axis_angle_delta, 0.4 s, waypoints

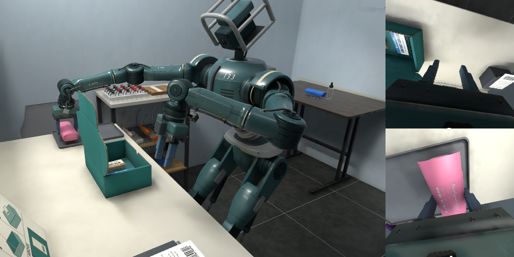R 639 -428 843, 6 -16 -99, 100 3 6, 62. L 487 231 962, 26 0 -97, 1 100 0, 51. Base. Camera 848 943 1374, -50 -78 -37, -85 53 3

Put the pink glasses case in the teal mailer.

right position: 0.0 0.0 5.6; rotation: 0.17 0.98 -0.05 0.6; gripper: 5.2
left position: -0.1 0.0 0.0; rotation: 0.16 -0.16 0.97 0.4
base: 0.0 0.0 0.0
